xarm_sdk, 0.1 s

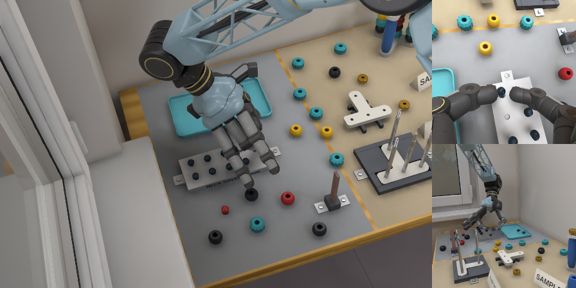R 656 300 830, -19 -56 -81, -98 16 13, 15, tips 0 -20 158, 30 124 158, 0 18 160, -30 123 158. Base. Camera -47 462 1715, 62 -6 -78, -19 -98 -8
arm.set_servo_cartesian([655.7, 300.0, 830.2, 170.9, -35.3, -93.8])
arm.set_gripper_position(82)
arm.move_thumb(0.0, -20.3, 158.2)
arm.move_index(30.3, 123.7, 158.0)
arm.move_middle(0.0, 17.7, 160.4)
arm.move_ring(-30.3, 123.5, 158.2)
base.move(0.0, 0.0, 0.0)

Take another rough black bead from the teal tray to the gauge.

arm.set_servo_cartesian([655.6, 298.1, 832.8, 170.0, -33.8, -119.3])
arm.set_gripper_position(83)
arm.move_index(30.3, 125.1, 157.2)
arm.move_middle(0.0, 17.7, 160.3)
arm.move_ring(-30.3, 125.8, 156.2)
base.move(-0.2, 0.0, 0.0)
